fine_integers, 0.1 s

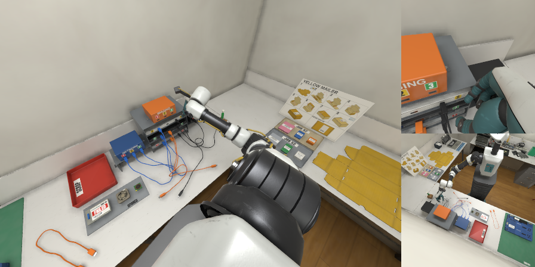R 506 -464 252, 34 31 -89, 63 -78 -3, 13, tips 15 27 124, 15 68 126, 7 43 74, -10 40 66, -22 40 59. Base. Head -50 48. Camera 41 -67 748, 43 -51 -75, -77 -64 0
50631,-46426,25165,-27237,-9523,-6403,1345,1492,2689,12445,1464,6753,12598,661,4316,7410,-966,4034,6571,-2169,3960,5942,0,0,0,-8711,8385

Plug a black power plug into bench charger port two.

48780,-42512,22942,-25875,-11437,-6033,1335,1490,2699,12445,1449,6709,12591,575,4312,7345,-966,4043,6568,-2157,3960,5953,-12,28,0,-8682,8387
